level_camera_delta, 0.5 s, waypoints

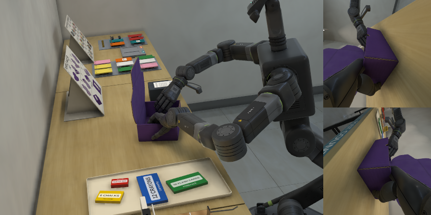R -66 818 1911, -64 76 -6, -9 -16 -98, 7, tips 12 34 125, 20 55 124, 4 55 124, -13 57 121, -27 64 109. L -95 819 1672, -63 76 17, -6 18 -98, 11, tips 12 -35 123, 21 -59 124, 4 -64 124, -13 -61 121, -27 -64 109. Base. Camera 1643, -3 38 92, 100 8 0

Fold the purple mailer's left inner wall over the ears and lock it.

R500510498500499502493t501507499i501500500m500499500r501499499l499500500 L502512500500501501489t505495499i500497501m500498501r500499500l500498500 B500500500
